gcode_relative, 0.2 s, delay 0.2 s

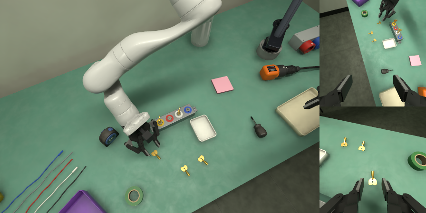R 684 -269 57, 19 56 -81, 95 -33 0, 41. L 507 109 309, 23 -33 -92, -81 -58 0, 85. Camera 814 -117 728, -38 -26 -89, -47 88 -6

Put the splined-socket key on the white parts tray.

T1 G91 G1 X1.1 Y2.1 Z-10.8 A0.4 B-0.1 C-0.4 S32.0
T2 G91 G1 X0.0 Y-0.1 Z0.0
